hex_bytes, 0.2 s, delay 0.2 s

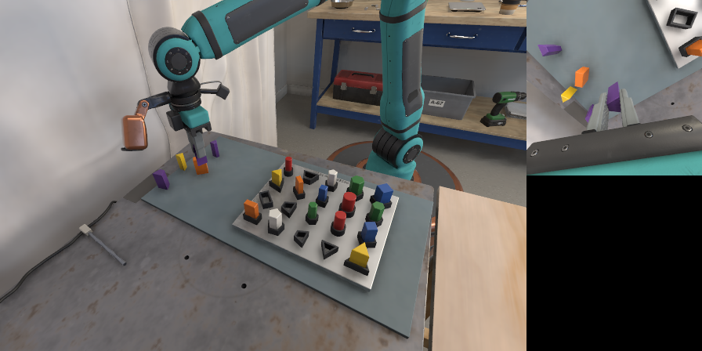R -182 371 535, -1 100 1, 60 1 -80, 18. Camera 1244, -4 65 75, 100 6 0

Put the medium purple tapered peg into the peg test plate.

8D0A097F37F27FF738FFD
